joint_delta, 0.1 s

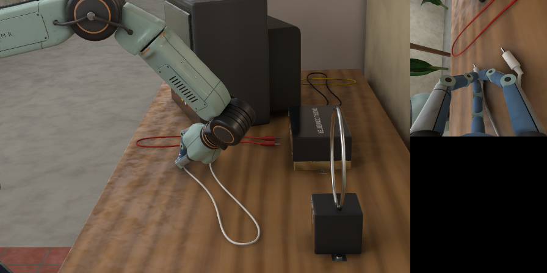R joints -3 63 68 -137 -82 -147, 459 200 14, -50 66 -56, 34 -45 -83, 5, tips 0 -9 145, 11 2 145, -11 3 145. Torso joints 252. Base. Camera 649 -1134 569, -10 93 -35, 99 8 -6

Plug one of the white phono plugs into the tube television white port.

R500488511500500501495t500502500i494501498m506500498 B500500500
